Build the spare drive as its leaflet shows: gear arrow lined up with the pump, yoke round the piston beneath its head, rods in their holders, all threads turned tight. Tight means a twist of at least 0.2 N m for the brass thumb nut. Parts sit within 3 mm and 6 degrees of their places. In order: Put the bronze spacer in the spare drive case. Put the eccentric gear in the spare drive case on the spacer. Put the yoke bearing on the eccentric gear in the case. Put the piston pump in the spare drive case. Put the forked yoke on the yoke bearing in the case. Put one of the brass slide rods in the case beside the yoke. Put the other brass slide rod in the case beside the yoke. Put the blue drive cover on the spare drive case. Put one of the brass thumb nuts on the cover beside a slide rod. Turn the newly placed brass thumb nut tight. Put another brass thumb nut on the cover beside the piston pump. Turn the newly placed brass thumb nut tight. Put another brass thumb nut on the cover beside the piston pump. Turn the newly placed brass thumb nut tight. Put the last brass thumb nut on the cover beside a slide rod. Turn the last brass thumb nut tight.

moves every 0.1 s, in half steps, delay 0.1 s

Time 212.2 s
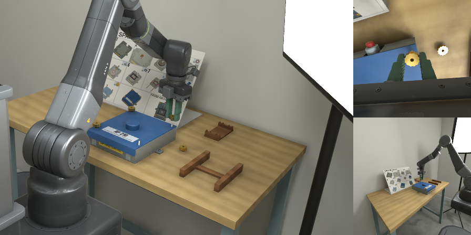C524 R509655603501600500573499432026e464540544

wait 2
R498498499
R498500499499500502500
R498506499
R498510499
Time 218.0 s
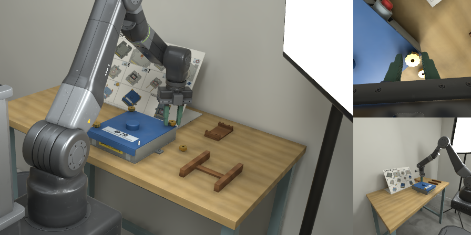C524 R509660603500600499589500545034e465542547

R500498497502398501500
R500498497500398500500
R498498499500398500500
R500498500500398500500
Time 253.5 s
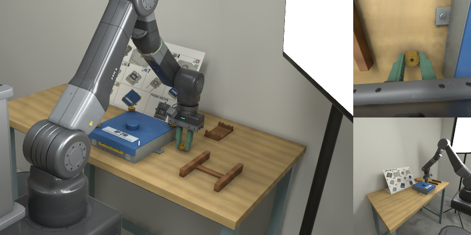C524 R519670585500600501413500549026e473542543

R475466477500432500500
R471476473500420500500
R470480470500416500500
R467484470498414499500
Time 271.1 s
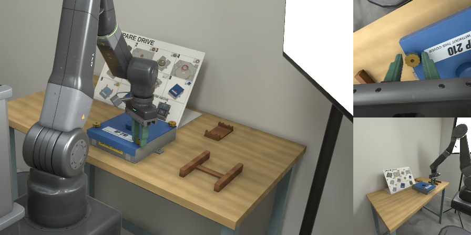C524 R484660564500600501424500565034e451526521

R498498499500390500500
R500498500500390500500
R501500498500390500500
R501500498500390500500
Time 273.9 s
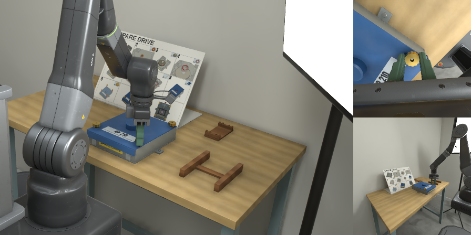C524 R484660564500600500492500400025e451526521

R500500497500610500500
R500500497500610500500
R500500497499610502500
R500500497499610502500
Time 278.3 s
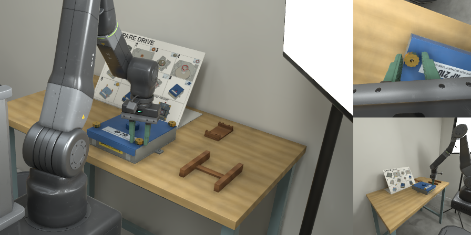C524 R484660564499600500400499498034e451527521

R500500500501392498500
R498500499501390498500
R498500499501390498500
R500498500501390498500
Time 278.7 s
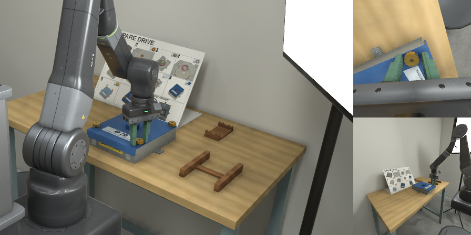C524 R484661564499600501434500425034e451527521

R500498500500390500500
R500500497500390500500
R500500497501390498500
R498498499501390498500
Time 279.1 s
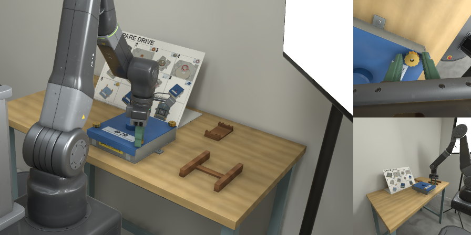C524 R484661564499600500512500401034e451527521

R500498500501390498500
R500500500501392498500
R500500497500420500500
R500500497500464500500
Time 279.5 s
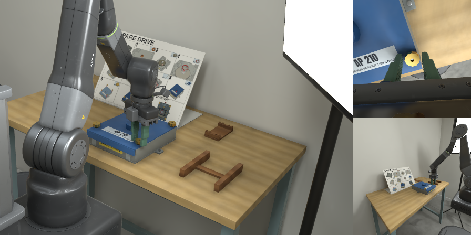C524 R484661564500600500577501436034e451527521

hold
R500500500500500500466
hold
R498498499
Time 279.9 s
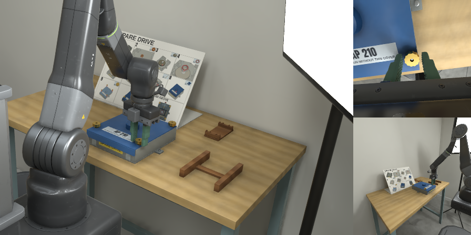C524 R484661564500600500579501439034e451527521

hold
hold
R498498499500530500500
R498498499500574500500
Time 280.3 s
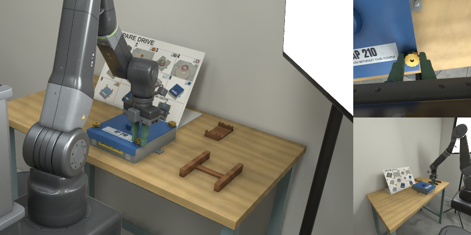C524 R484661564500600500573500432026e451527521

R498498499500602500500
R498498499500608500500
R498498499499610502500
R500498497499610502500
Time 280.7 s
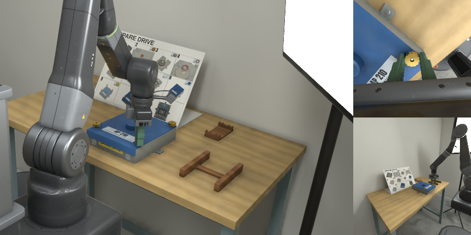C524 R484661564500600500502500400026e451527521

R500498497500610500500
R500498497500610500500
R500498497499610502500
R500498497499610502500
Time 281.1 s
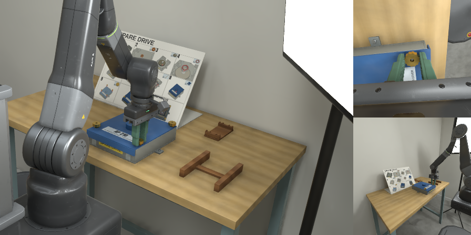C524 R484661564500600500427500432026e451527521

R500498497499610502500
R500498497499610502500
R500498497499610502500
R498498499499610502500
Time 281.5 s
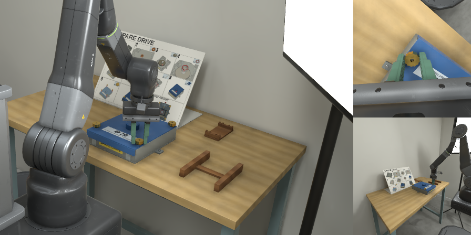C524 R484661564500600500400500508026e451527521

R498500499500610503500
R498500499502610501500
R498500499502610501500
R498500499500610503500
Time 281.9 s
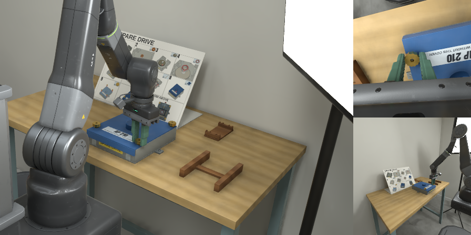C524 R484661564500600500439500580026e451527522

R497500497500610503500
R498500499502610501500
R498500499500610500500
R498500499500610500500
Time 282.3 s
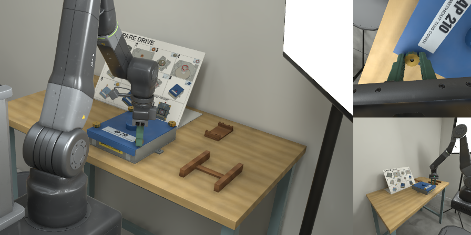C524 R484661564500600500519500598026e451527522

R498500499500610500500
R498500499502610501500
R498500499502610501500
R498500499500610500500
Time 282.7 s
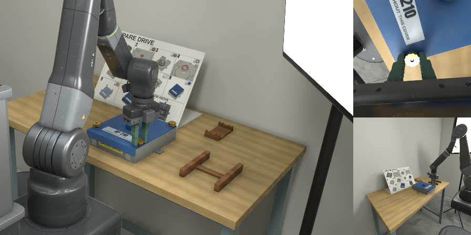C524 R484661564500600501585500552026e451527522

R498500499499582502500
R498500499500536500500
R498500499500508500500
hold
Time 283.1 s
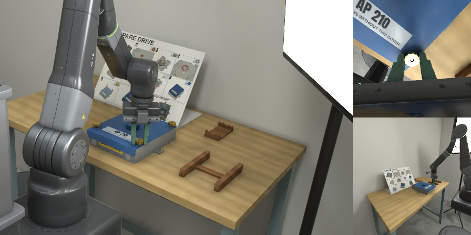C524 R484661564500600500599500517026e451527522

R498500499500500500510
R498500499500500500508
hold
hold
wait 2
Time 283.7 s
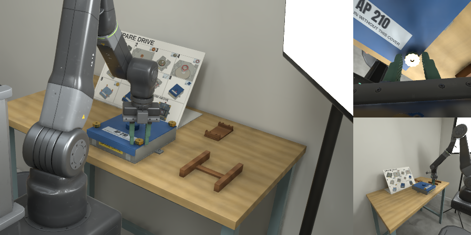C524 R484661564500600500599500517034e451527522

hold
R501498498500470500500
R500498500500426500500
R498498499500398500500
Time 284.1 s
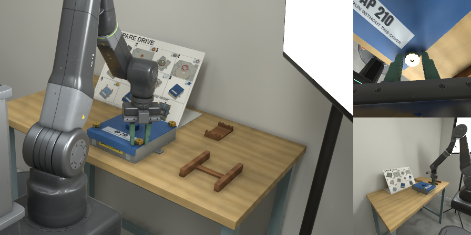C524 R484661564500600500591500542034e451527522

R498500499500392500500
R500500497500390500500
R500498500500390500500
R500498500500390500500
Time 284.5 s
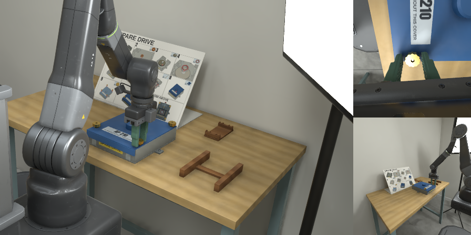C524 R484661564500600500530500596034e451527522

R500500500501390498500
R500500497501390498500
R500498497500392500500
R498498499500392500500
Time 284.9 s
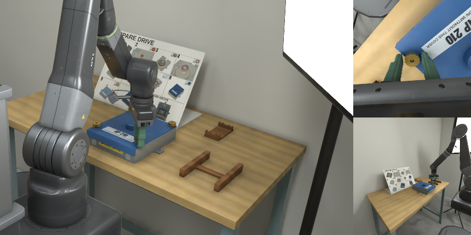C524 R484661564500600500449500586034e451527521

R500500500500390500500
R500500500500390500500
R501498498500390500500
R500498497500390500500
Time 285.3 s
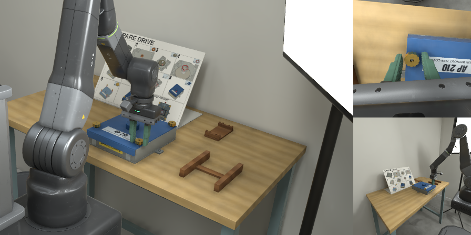C524 R484661564499600500402499520034e451527521

R498500499501390498500
R498500499501390498500
R498498499500390500500
R500498500500392500500
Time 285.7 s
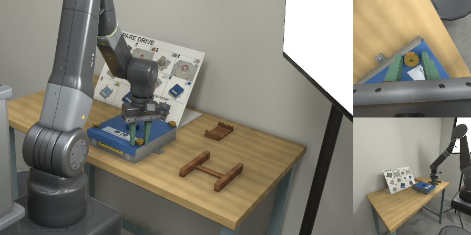C524 R483661564499600500420500440034e451527521

R500500500501392498500
R501500498501390498500
R500498497500390500500
R498498499500390500500
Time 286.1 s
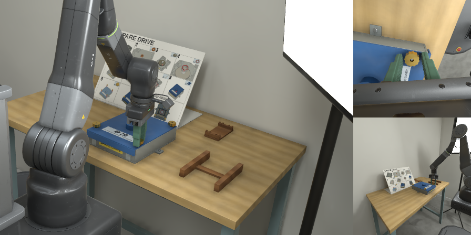C524 R484661564499600500490500401034e451527521

R500498500501390498500
R500500500501420498500
R498500499500464500500
hold
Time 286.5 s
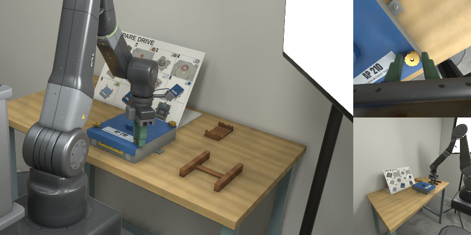C524 R484661564500600500546500411034e451527521

R501498498500500500466
hold
hold
R498500499
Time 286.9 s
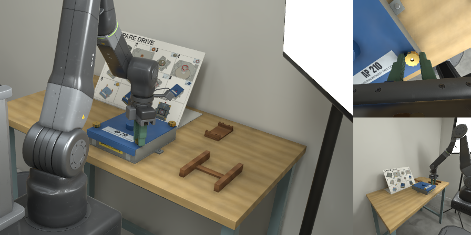C524 R484660564500600500546500411026e451527521

hold
R498500499500528500500
R498500499500572500500
R498500499500598500500
